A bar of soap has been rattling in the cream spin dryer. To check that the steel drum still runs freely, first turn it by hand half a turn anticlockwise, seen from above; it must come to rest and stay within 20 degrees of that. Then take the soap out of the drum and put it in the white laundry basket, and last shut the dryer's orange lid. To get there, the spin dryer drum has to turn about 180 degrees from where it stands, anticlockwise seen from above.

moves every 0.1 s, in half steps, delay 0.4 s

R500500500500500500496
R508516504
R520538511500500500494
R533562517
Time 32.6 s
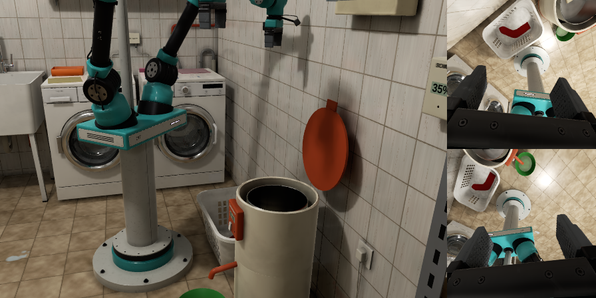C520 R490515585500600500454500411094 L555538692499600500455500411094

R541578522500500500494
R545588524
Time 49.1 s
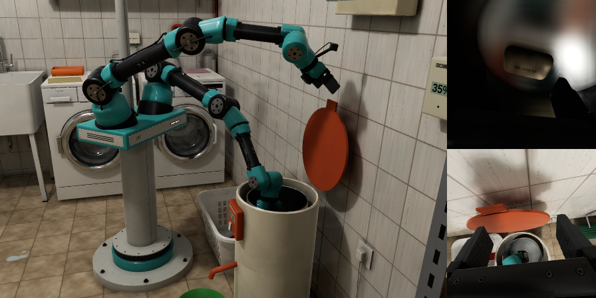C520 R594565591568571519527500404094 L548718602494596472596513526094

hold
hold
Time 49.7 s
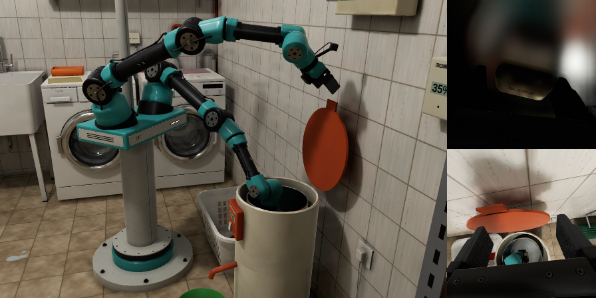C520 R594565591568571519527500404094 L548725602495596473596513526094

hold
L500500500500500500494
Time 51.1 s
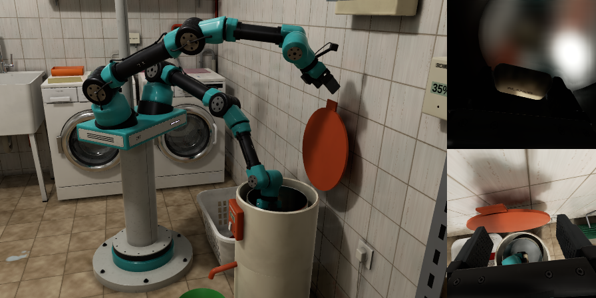C520 R594565591568571519527500404094 L547708602495596472596512526081

L498388506
L495392516
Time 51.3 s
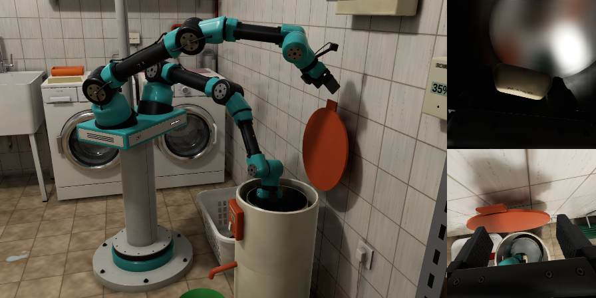C520 R594565591568571519527500404094 L548696602495596472596512526081

L491400536504506500500
L484412557508512500500
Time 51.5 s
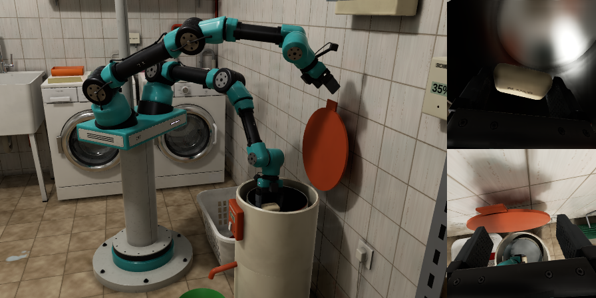C520 R594565591568571519527500404094 L548684602495596472596512526081

L475436577510514500500
L470458595512514502500
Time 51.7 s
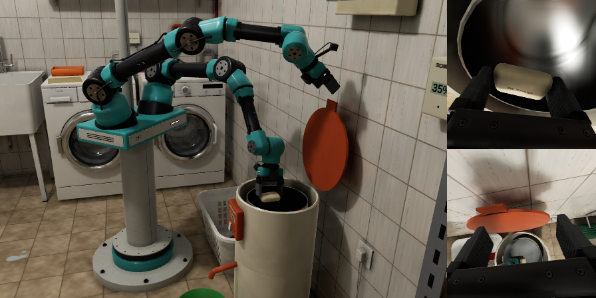C520 R594565591568571519527500404094 L547672603495596473596512526081

L468480605514514505500
L468496607514514507500
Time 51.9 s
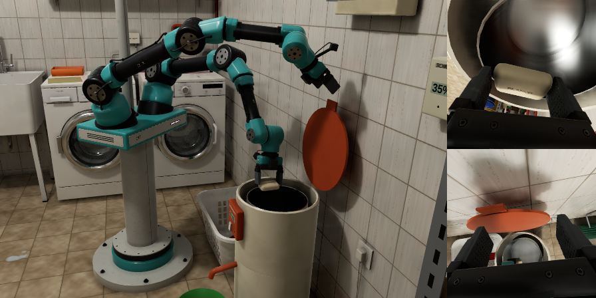C520 R594565591568571519527500404094 L545662609494597475597511522081

L468510607514514509500
L468518607514512509500
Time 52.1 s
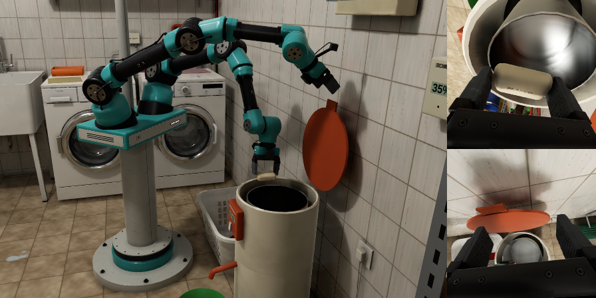C520 R594565591568571519527500404094 L542658619493598480598511517081

L470530605514510509500
L470538601512510510500
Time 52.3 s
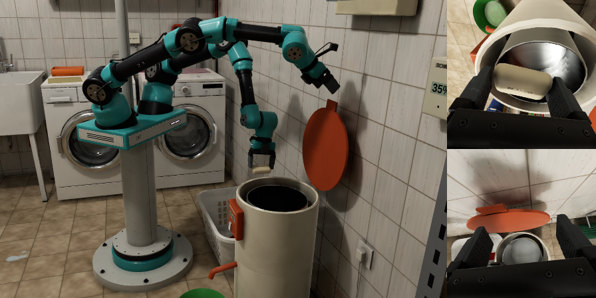C520 R594565591568571519527500404094 L538657631490598485598512513081

L470550597512508512500
L473556591512508512500
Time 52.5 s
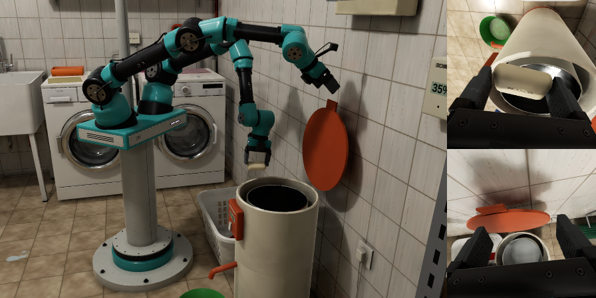C520 R594565591568571519527500404094 L534659643486599490598515509081

L475564587510506512500
L477568583508504512500
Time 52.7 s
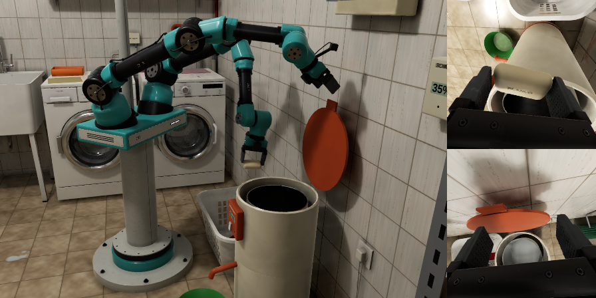C520 R594565591568571519527500404094 L531663654482598495598519506081

L477572583508504512500
L477570581506504510500
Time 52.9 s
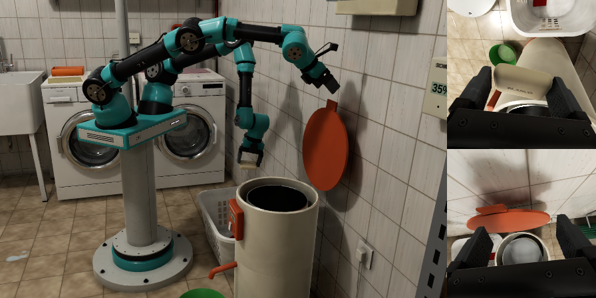C520 R594565591568571519527500404094 L527669664477597500597523504081

L477570581504502512500
L477570579504500512500
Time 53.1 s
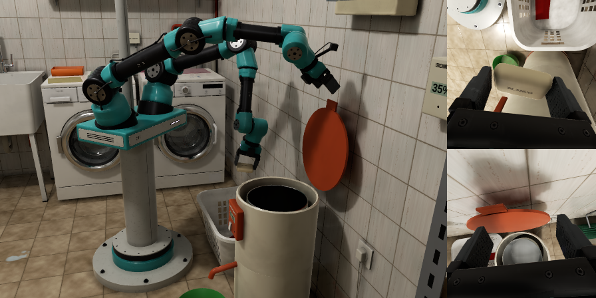C520 R594565591568571519527500404094 L525677673472596503596528503081

L477570579502500510500
L477570581500498510500
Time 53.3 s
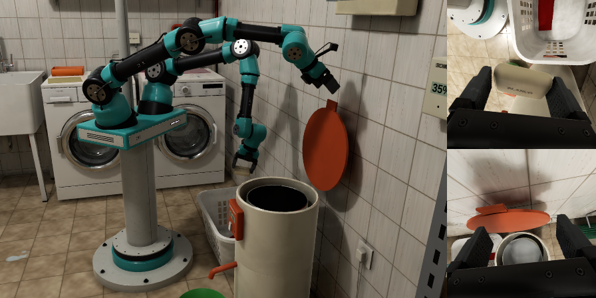C520 R594565591568571519527500404094 L522685682468595506595532502081

L479570577500496510500
L477572579500494510500
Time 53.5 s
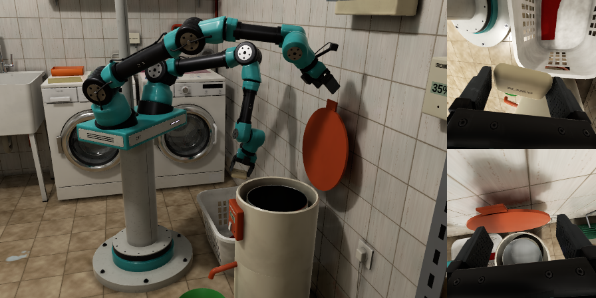C520 R594565591568571519527500404094 L519692691463593507593537502081

L477570579500492508500
L477570579500492508500
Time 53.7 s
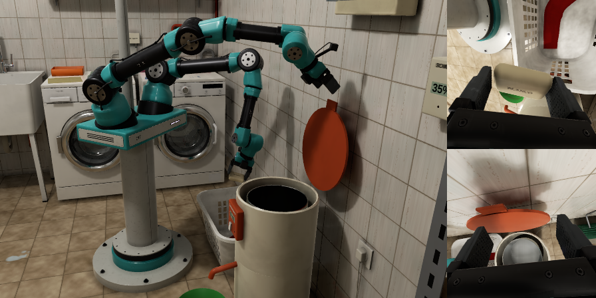C520 R594565591568571519527500404094 L516700700460591506592540503081

L477570577498492506500
L479572575498490504500
